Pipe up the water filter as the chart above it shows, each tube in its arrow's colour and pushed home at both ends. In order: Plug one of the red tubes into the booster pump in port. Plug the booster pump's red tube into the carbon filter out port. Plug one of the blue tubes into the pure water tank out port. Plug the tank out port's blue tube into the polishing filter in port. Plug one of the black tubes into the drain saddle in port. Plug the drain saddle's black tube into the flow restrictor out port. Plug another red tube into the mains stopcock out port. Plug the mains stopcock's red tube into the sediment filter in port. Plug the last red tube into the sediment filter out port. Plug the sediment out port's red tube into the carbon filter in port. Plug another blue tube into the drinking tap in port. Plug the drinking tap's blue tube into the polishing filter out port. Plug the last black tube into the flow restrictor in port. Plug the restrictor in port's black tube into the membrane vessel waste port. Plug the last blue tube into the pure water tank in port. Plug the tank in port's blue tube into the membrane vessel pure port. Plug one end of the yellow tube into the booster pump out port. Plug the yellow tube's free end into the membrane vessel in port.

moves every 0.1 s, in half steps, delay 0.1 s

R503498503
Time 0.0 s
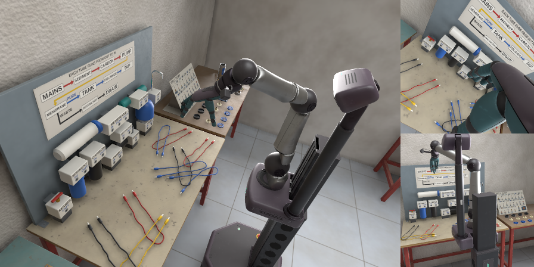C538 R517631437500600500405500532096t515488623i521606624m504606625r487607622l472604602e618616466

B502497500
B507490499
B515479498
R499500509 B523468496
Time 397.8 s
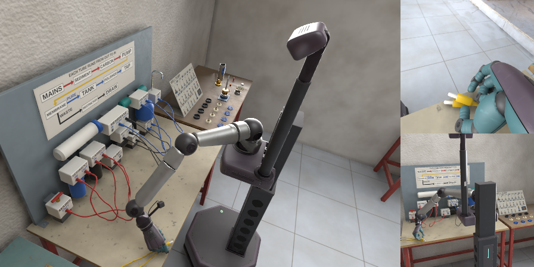C538 R502787402542588521544500410014t517526607i517567608m507543574r490540566l478539560e512684461

R503516501
hold
hold
hold
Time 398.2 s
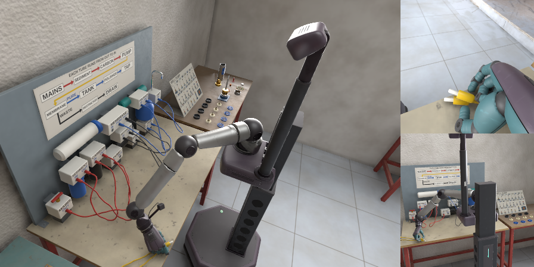C538 R502789402542588521544500410013t517526607i517567608m507543574r490540566l478539560e512686460

hold
Rt501505500i501495500
hold
Ri501495500
R503498501501498502500i500495500
Rt500501500i500495500
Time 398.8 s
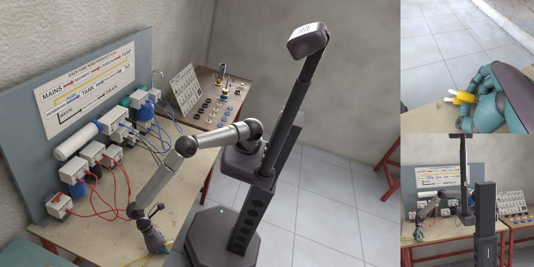C538 R502789402542588521544500410006t518531607i518562608m507543574r490540566l478539560e512686460

Rt499498500i500495500
R503498501500498500500t500496500i501495500
Rt500505497i501495497r500500499
R503498501t502520490i503484489m500500498r500500497l501500498
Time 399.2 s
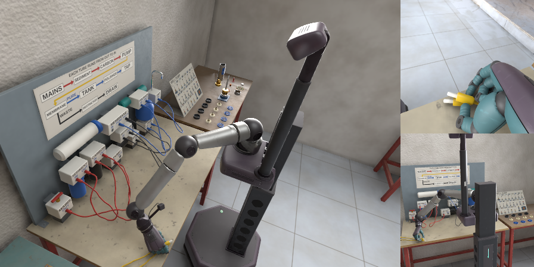C538 R502789402542588521545500411006t517529607i519557608m507543574r490540566l478539560e512686460

R503498501498498501500t504531480i506477479m500500497
Rt505533476i507474476m500500497r500500497l501501497
R503498501500498500500t505531477i506474477m500500497r500500497
R503498501500498500500t505530478i506473478m500500497l501500498
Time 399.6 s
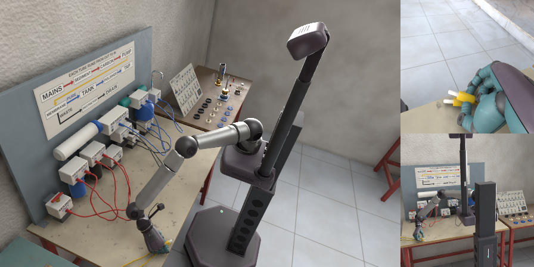C538 R502789402541588521546500411000t518535604i519556605m507544571r490540563l479540557e512686460

Rm500500497r500500497l500500498
R503498501t505529478i507471477m500500497l500500498
hold
Ri507470476m500500497r500501497l500501498
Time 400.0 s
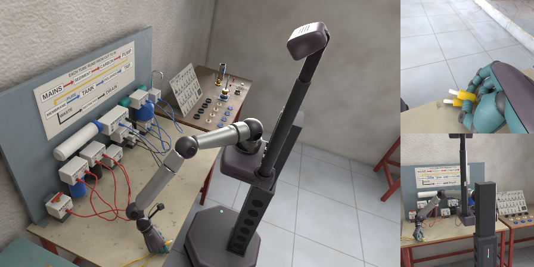C538 R502789402542588522546500411000t517537604i519558606m507544567r490540560l479540554e512686460

hold
Rm500500497l500501498
R503490501
R501478502m500501498r500501499l500501498
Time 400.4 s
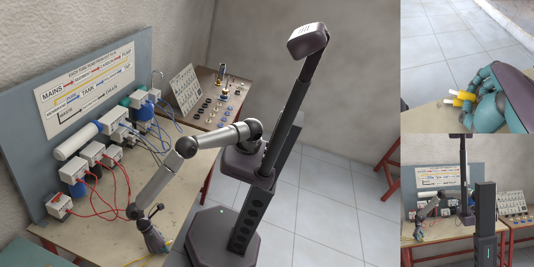C538 R502789402542588522546500411000t517537604i519558607m507544564r490541557l478541552e512686460

R498454505500506500500
R491428513498512501500e493424519
R479398527500528500500r499501499
R463374541504546500500
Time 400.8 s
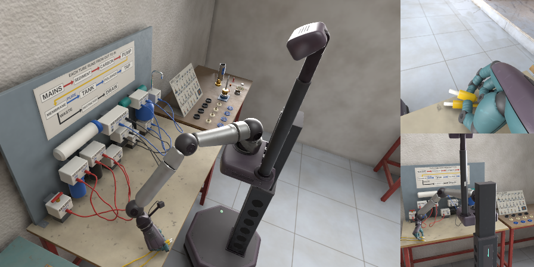C538 R501783403542588520544500410000t517537604i519558607m507545563r490542557l478542551e511677462

R452376554509562500500
R447390563513574499500
R446410570514578498500
R448424574512582497500
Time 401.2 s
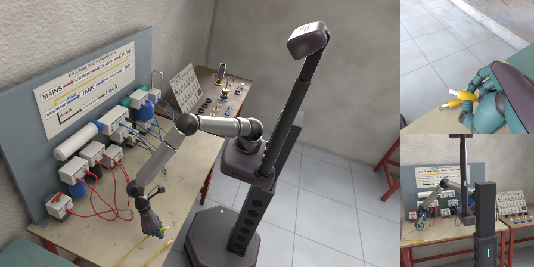C538 R494765410547588510514504401000t517537604i519558607m507545563r490543556l478542551e510655475

R448432580510582498500e523400575
R451434586506584499500
R455432590504584505500
R462428596500584511500
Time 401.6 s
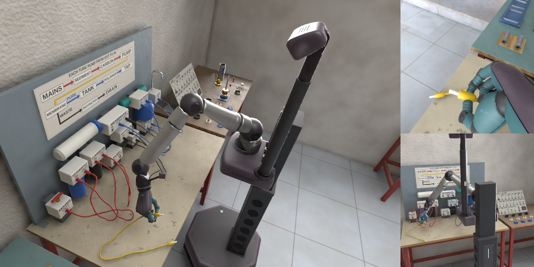C538 R486754421549587493471509405000t517537604i519558607m507545563r490543556l478542551e514640487

R470422604497582519500
R478418607495578524500
R487422598495568524500
R497430585497558523500e566444626
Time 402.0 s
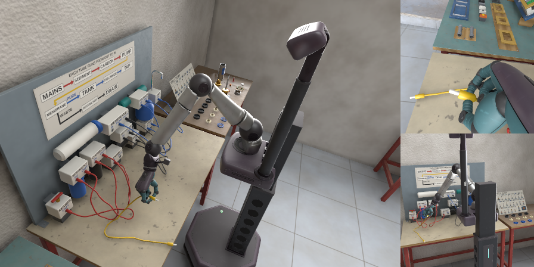C538 R480743435533591473433503426000t517537604i519558607m507545563r490543556l478542551e524625506

R501438574498552521500
R510450561502544514500e542520676
R509452555502540510500e533558694
R508450547502536505500t506527480i508469474e531568675
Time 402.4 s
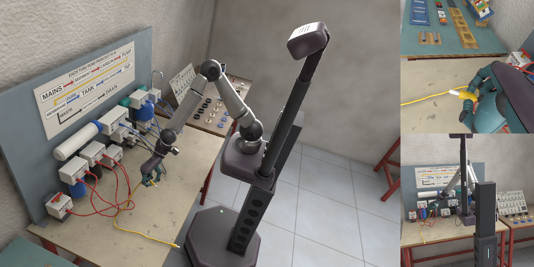C538 R479734446516593466416495446000t518542602i520552605m507545563r490543556l478542551e531625530

R502446543501536506500t505525480i506474478e533558636
R500444539499538507500e536536595
R504436542499548503500t506525479i507473477e548506562
R504422549497560497500t506526477i507472475e561472534
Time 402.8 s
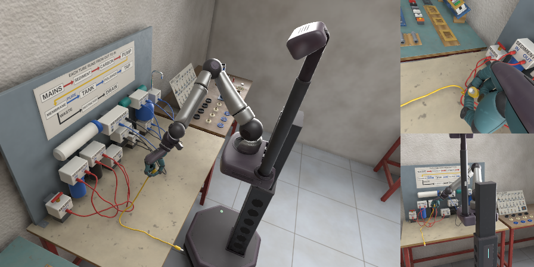C538 R480727452507593465407493463000t517543604i520552606m507545563r490543556l478542551e536632548

R508412551493572490500i507472474e574442508
R509406549490578483500i507472475e578426489
R508408542486578480500t506525477
R508408536481578478500t506526475i507471473
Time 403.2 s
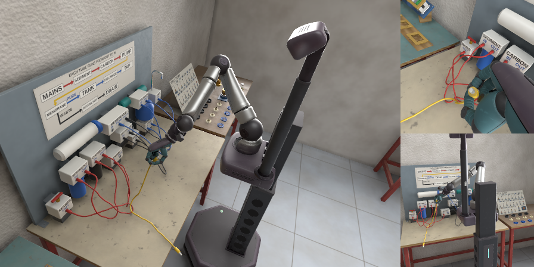C538 R480714459498592461400497499000t517544604i519552607m507545563r490543556l478542551e548623549

R507416530480570480500
R505438520485550487500i508471473
hold
hold
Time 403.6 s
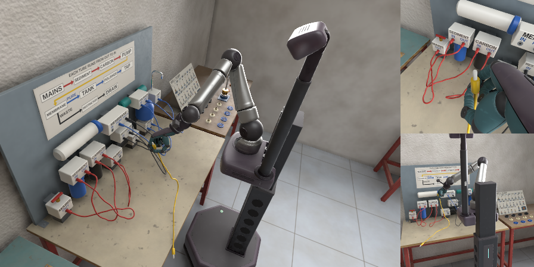C538 R480702463491589454406508533000t517544604i519552607m507545563r490543556l478542551e556615545

hold
hold
hold
hold
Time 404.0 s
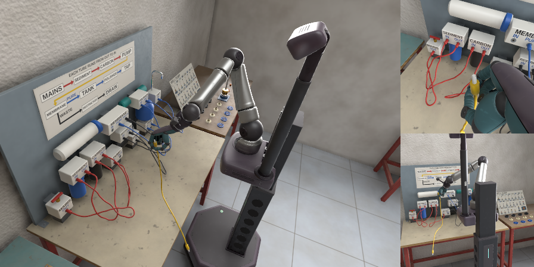C538 R480701464491588454407509535000t517544604i519552607m507545563r490543556l478542551e556615545

hold
hold
hold
hold
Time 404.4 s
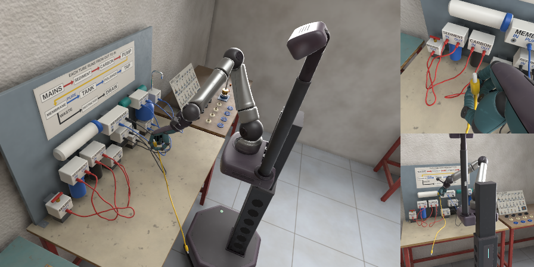C538 R480701464491588454407509535000t517544604i519552607m507545563r490543556l478542551e556615545

hold
hold
hold
hold
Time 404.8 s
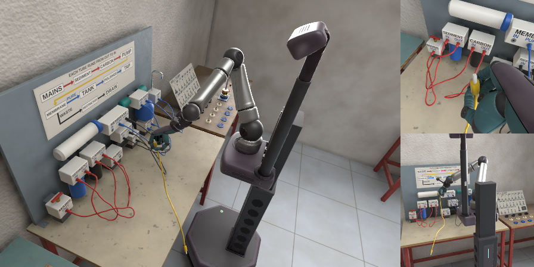C538 R480701464491588454407509535000t517544604i519552607m507545563r490543556l478542551e556615545

hold
hold
hold
hold
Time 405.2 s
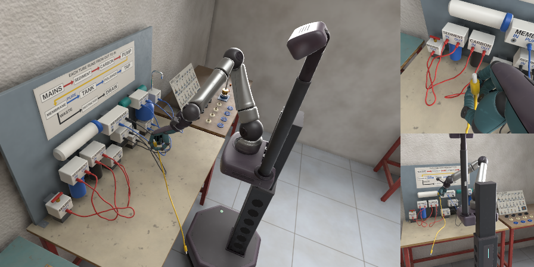C538 R480701464491588454407509535000t517544604i519552607m507545563r490543556l478542551e556615545

hold
hold
hold
hold
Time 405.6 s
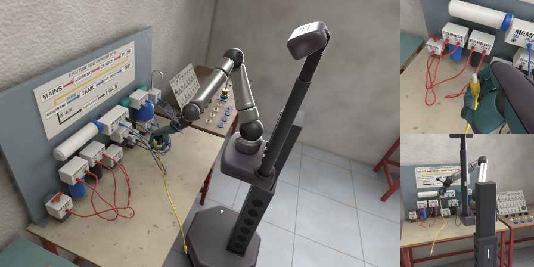C538 R480701464491588454407509535000t517544604i519552607m507545563r490543556l478542551e556615545

hold
hold
hold
hold
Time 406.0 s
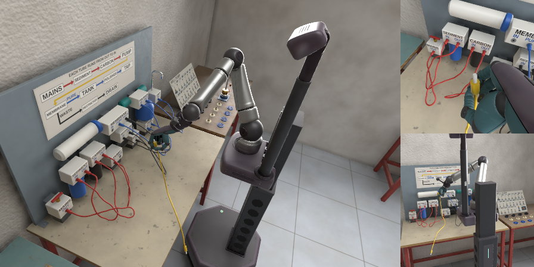C538 R480701464491588454407509535000t517544604i519552607m507545563r490543556l478542551e556615545

hold
R508500514499506498500
R515504528498514496500
R526508557497528493500
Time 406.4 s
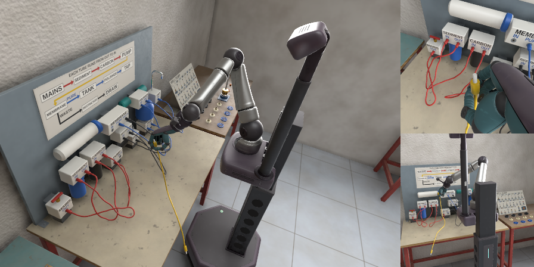C538 R480701464491588454407509536000t517544604i519552607m507545563r490543556l478542551e557614545

R536512580493540490500
R544516597492550488500
R548520606492554488500
R550526607490556487500
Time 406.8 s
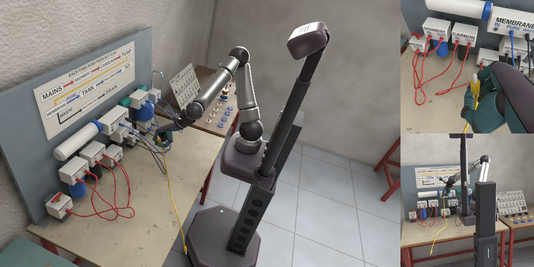C538 R485703476486587453417515553000t517544604i519552607m507545563r490543556l478542551e567611546

R548530606491556489500
R551534602491558489500
R549536599491558489500
R550542596489558490500
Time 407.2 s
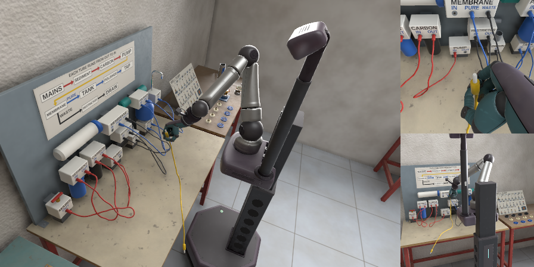C538 R491708491477586454437523574000t517544604i519552607m507545563r490543556l478542551e577609546

R549544594490558492500
R550550591490558493500
R548552588490558493500
R547556584490558493500
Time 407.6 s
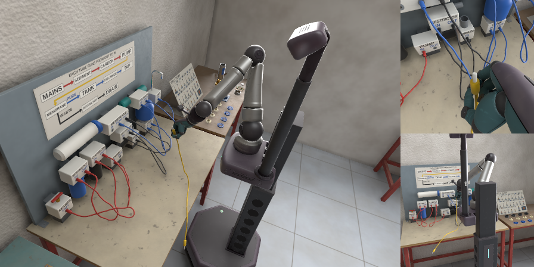C538 R498715506468585458463530588000t517544604i519552607m507545563r490543556l478542551e581608545

R547558584490558493500
R546560582491558495500
R546560582492558497500
R543562581494560496500e476526535
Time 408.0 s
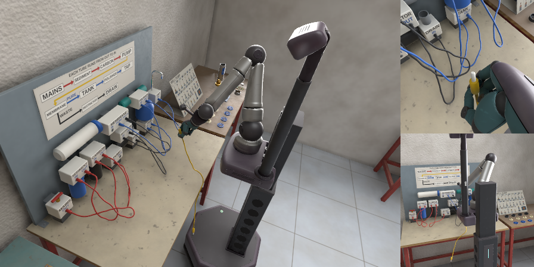C538 R504724519458584464492536593000t517544604i519552607m507545563r490543556l478542551e580609547

R543562581495560498500e474534545
R541564580495560498500
R539564581495560498500t506524479i507473477m500501499r500501499
R537566582497560497500t505521483i506475481m500501498r500501498l500501499
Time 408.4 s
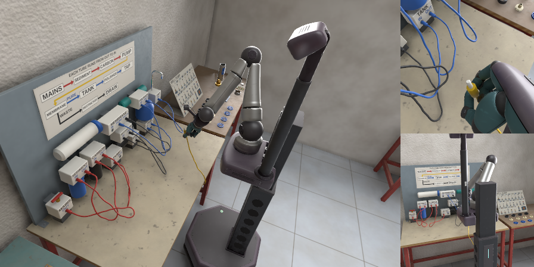C538 R510733532450583476521539590000t517544604i519552607m507545563r490543556l478542551e577614554

R537566582497560499500t504517487i505479485m500501497l500501498
R537568582499558498500t503514489i504482488r500501498e474560558
R535568583499560498500t502510494i502489493m500500501r500501500l500499501e478564558
R534570581501558497500t504516489i504484488m500499503r500500502l501499502e477568556
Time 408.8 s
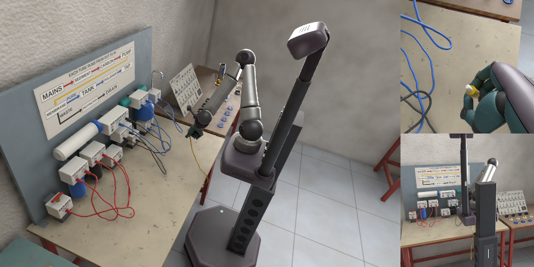C538 R515743545445583491548540578000t517543605i519551607m507546560r490544554l478543549e573623562

R533572582501560497500t505522483i505479482e476570553
R534574579503558497500t506525479i506476478e476572548
R532576580504558494500t506527476i507475475e475574546
R531576578504556494500t507528475i507474474e478576543
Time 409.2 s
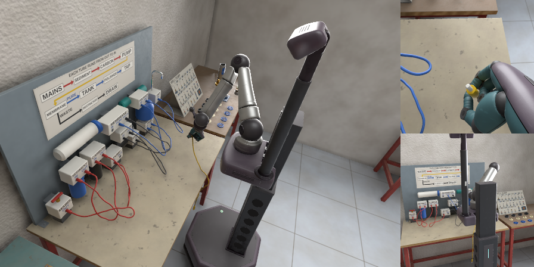C538 R520754558446584508570539560000t517543605i519551607m507545563r490543556l478542551e569633570

R530576576505554491500t505524480i506477479m500501498r500501498l500501499
R532578576505552491500t504517486i505482485l500501498
R532578576506550489500t503512490i504487489m500501497r500501498
R531576578505546487500t507526474i508474472m500500499
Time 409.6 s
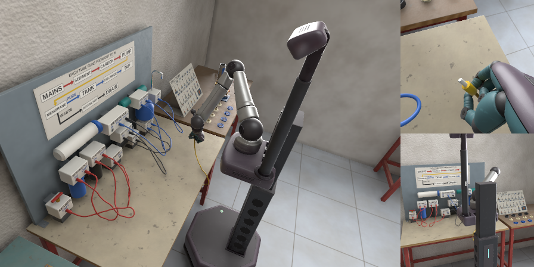C538 R524766570454586524585535538000t517543605i519551608m507546561r490544555l478543549e566645576

R531574578506540484500t507528473i508473471m500500501l500500501
R533570582505534482500m500499502r500500501l500499501e487570524
R534566585506526480500e490568522
R537560591505516476500i508472471r500499501l501499501
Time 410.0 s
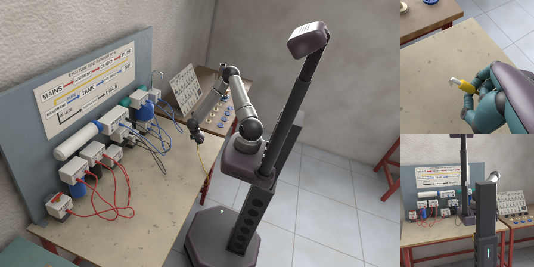C538 R529778583467588535594527520000t517543605i519551607m507545561r490544555l477542550e564655580

R537554591505508476500t507528473
R533542577504504479500m500500501
R525530559503500483500i508471471
R515516537
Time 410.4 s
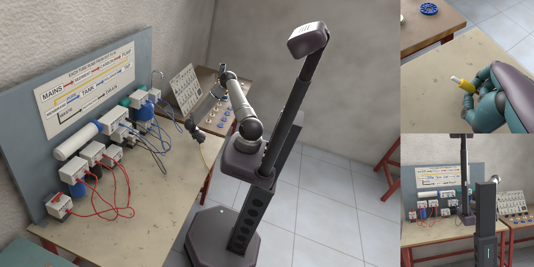C538 R535786596480590538598515516000t517544605i519551607m507545562r490543556l478542551e562663582

hold
R505502506501500497500
hold
hold
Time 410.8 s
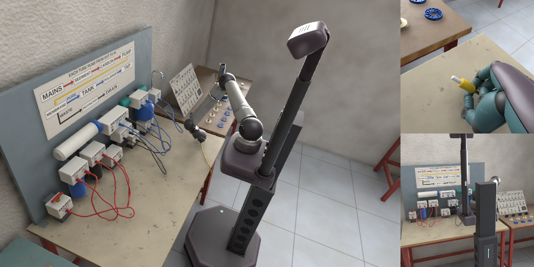C538 R536788600483591538598512516000t517544605i519551607m507545562r490543556l478542551e562664582

hold
hold
hold
R499498498
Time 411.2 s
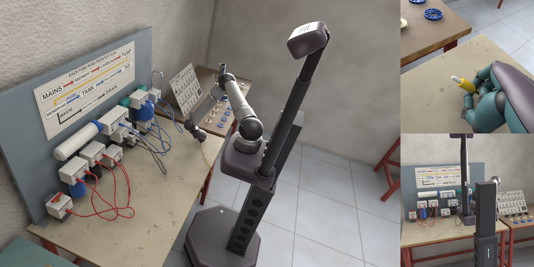C538 R537788600483591538598511516000t517544605i519551607m507545562r490543556l478542551e562664582

R498498496
hold
hold
hold
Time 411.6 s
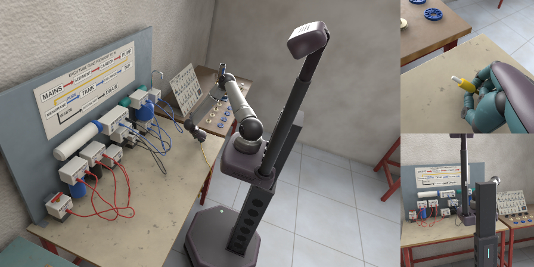C538 R536788600483591538598511516000t517544605i519551607m507545562r490543556l478542551e562664582

hold
hold
hold
hold
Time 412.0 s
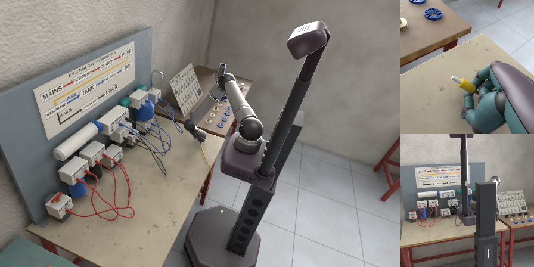C538 R536788600483591538598511516000t517544605i519551607m507545562r490543556l478542551e562664582

hold
hold
hold
hold
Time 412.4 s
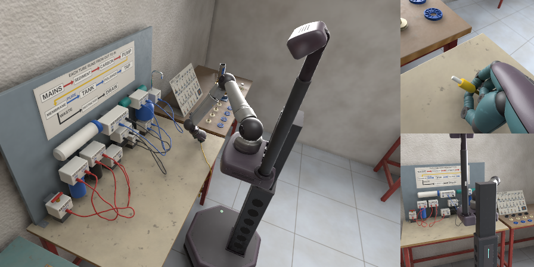C538 R536788600483591538598511516000t517544605i519551607m507545562r490543556l478542551e562664582

hold
hold
hold
hold
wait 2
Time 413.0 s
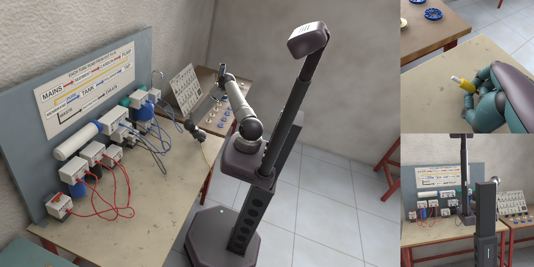C538 R536788600483591538598511516000t517544605i519551607m507545562r490543556l478542551e562664582

hold
hold
hold
hold
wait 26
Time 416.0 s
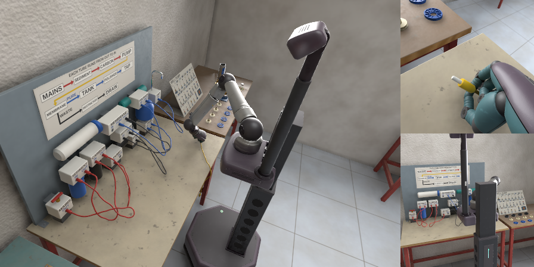C538 R536788600483591538598511516000t517544605i519551607m507545562r490543556l478542551e562664582

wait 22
R497488497502498504500
R489472496503496507500
R478446495506494513500
R470424492506492517500
R464410488507490521500e528424483
